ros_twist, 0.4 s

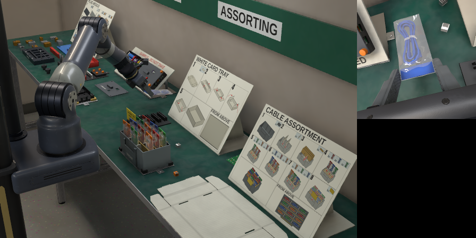R 614 446 83, 59 4 -80, 5 -100 -1, 55. Base. Camera -358 -1503 1000, 45 78 -44, 86 -51 0

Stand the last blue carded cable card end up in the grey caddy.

twist: {linear: {x: -0.088, y: -0.102, z: 0.136}, angular: {x: 0.03, y: 0.69, z: 0.04}}
gripper: {position: 0.052}
cmd_vel: {linear: {x: 0.000, y: 0.000}, angular: {z: 0.000}}
